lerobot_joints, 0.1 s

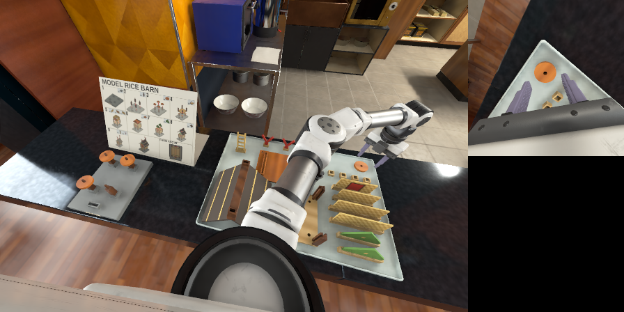R joints 19 89 97 47 86 84 -20, 751 -459 67, 1 0 -100, -71 -70 -1, 59. Torso joints 659. Base. Head 8 52. Camera 244 11 644, 61 9 -79, 14 -99 0
{"j1.pos": 18.7, "j2.pos": 88.6, "j3.pos": 97.3, "j4.pos": 47.1, "j5.pos": 86.5, "j6.pos": 83.8, "j7.pos": -20.1, "grip.pos": 53, "t1.pos": 659.4, "forward.pos": 0.0, "left.pos": 0.0, "turn_left.pos": 0.0, "pan.pos": 8.0, "tilt.pos": 52.1}

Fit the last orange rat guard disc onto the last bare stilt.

{"j1.pos": 19.0, "j2.pos": 87.2, "j3.pos": 97.8, "j4.pos": 46.2, "j5.pos": 87.0, "j6.pos": 82.5, "j7.pos": -19.5, "grip.pos": 53, "t1.pos": 659.3, "forward.pos": -0.2, "left.pos": 0.2, "turn_left.pos": 0.0, "pan.pos": 8.0, "tilt.pos": 52.1}
